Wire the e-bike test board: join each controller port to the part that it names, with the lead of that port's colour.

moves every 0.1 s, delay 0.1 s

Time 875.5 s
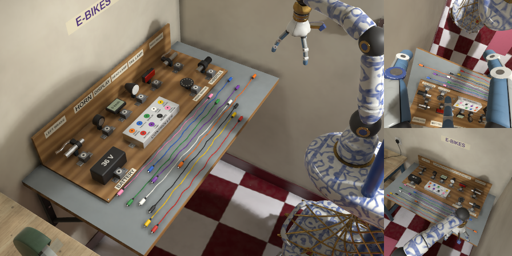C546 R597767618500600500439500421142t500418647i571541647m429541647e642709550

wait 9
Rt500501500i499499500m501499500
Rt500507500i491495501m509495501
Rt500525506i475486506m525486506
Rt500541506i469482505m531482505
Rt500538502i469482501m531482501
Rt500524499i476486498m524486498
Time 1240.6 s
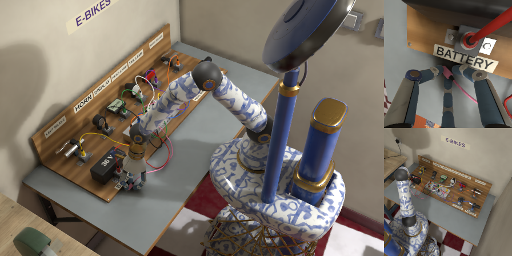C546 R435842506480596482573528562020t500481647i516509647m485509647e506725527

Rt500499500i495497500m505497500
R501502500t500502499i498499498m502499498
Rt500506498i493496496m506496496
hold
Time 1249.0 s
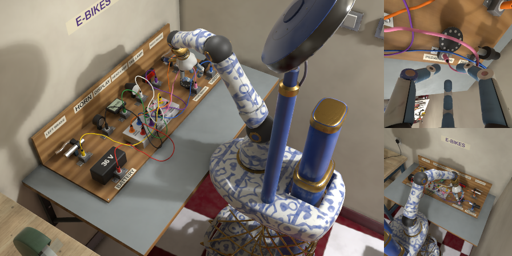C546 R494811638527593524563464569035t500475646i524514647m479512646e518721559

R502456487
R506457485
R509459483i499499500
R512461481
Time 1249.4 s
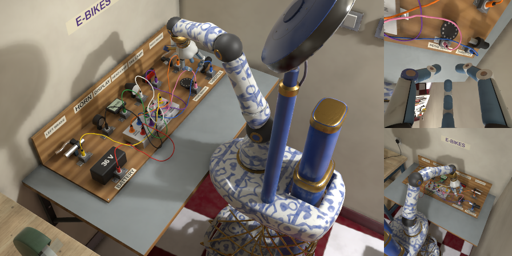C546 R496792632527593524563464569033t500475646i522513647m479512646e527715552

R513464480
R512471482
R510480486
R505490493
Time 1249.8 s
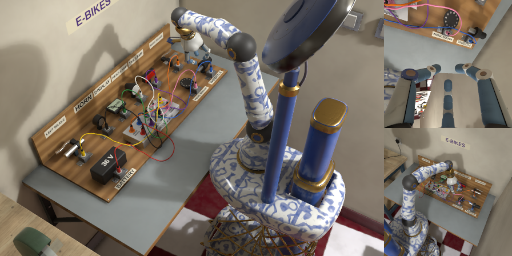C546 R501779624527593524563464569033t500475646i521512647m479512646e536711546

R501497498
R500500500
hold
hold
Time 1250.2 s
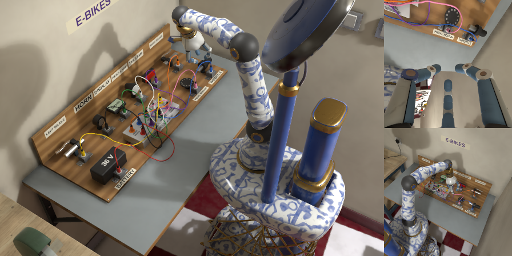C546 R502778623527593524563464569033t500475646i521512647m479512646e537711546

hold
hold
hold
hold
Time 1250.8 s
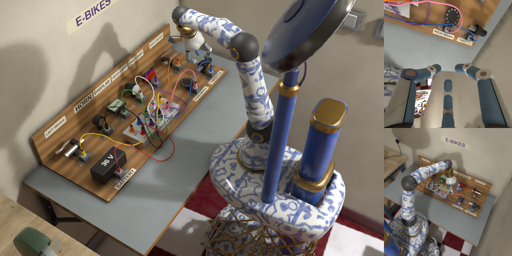C546 R502778624527593524563464569033t500475646i521512647m479512646e537711546

done
